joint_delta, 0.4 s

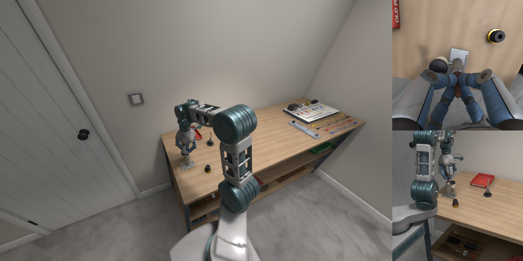R joints 36 -52 10 105 0 65 -133, 535 3 1004, 0 0 -100, -86 51 0, 9, tips 0 -14 157, 15 0 157, 0 14 158, -16 0 157. Torso joints 588. Base. Camera 21 133 1572, 73 -27 -62, -35 -94 0

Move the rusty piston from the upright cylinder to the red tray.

R500500500500500500500491t500509497i488500495m500488494r511500495 B500500500
